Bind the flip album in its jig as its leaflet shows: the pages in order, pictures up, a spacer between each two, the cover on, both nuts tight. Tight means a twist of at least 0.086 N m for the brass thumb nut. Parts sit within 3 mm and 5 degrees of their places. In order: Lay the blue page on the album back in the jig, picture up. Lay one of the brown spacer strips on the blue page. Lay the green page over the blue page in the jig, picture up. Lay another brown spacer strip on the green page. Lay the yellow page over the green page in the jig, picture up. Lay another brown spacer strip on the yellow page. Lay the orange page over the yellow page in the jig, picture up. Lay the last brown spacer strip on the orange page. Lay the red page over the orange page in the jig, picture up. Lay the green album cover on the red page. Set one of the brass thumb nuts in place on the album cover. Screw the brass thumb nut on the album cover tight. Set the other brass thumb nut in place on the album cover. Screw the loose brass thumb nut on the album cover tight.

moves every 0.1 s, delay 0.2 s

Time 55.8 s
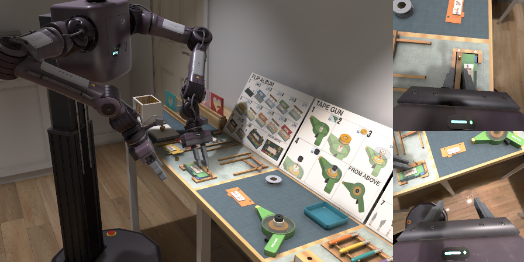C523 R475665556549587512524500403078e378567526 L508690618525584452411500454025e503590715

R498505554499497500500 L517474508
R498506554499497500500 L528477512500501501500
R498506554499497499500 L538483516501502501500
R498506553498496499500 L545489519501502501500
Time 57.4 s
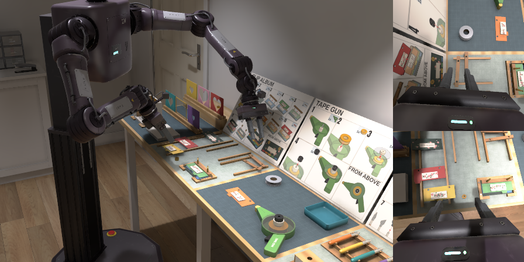C523 R473675650549586515543492410078e418624554 L561671639519586453407500462028e505573722

R498510527
R498510515500499500500
R498507505
R498504501
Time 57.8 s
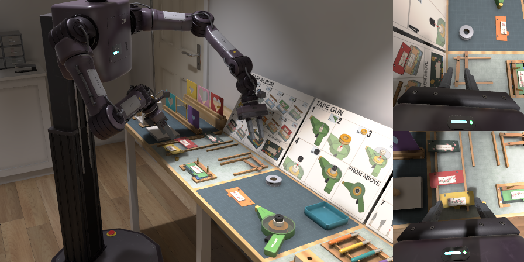C523 R473679664549586516545490411078e430627567 L561672639519586453407500462028e505574722

hold
hold
hold
hold
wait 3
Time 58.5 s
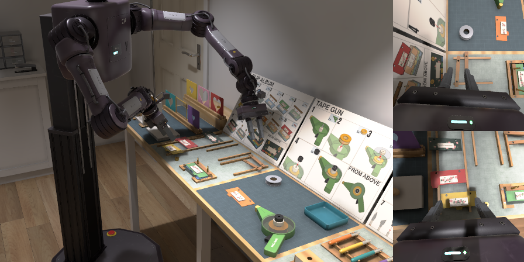C523 R473682666549586516546491412078e432627569 L561671639519586453407500462028e505574722

R498499498 L498499499
R498500497 L498499498
R499500498
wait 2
R500503500
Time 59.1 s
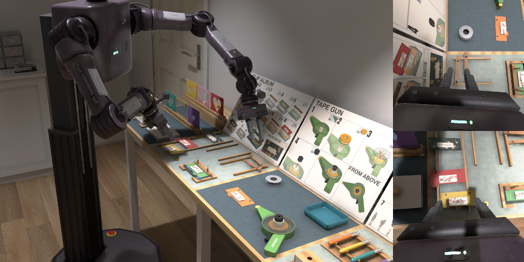C523 R473682665549586516546491412078e432627568 L561671638519586453407500462028e505574722

R502507500
R504513501e502501503
R505518502
R504518501
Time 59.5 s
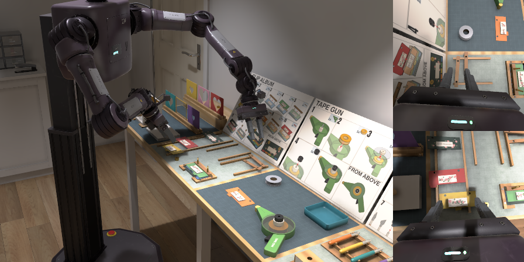C523 R474684665549586516546490412078e433626568 L561672638519586453407500462028e505574722

R502516501 L499499500
R501513500
R499509500499500500500
R498505500
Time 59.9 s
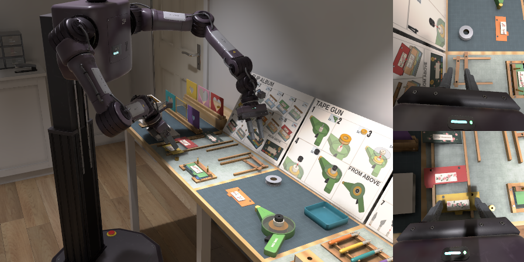C523 R476692666549586516546490412078e435626570 L561672638519586453407500462028e505574722

R498502499
R499501499
hold
hold
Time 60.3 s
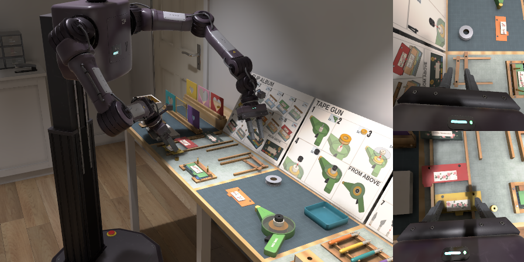C523 R476694666549586516546490412078e436626571 L561672639519586453407500462028e505574722

R499501499500500500479
hold
hold
hold
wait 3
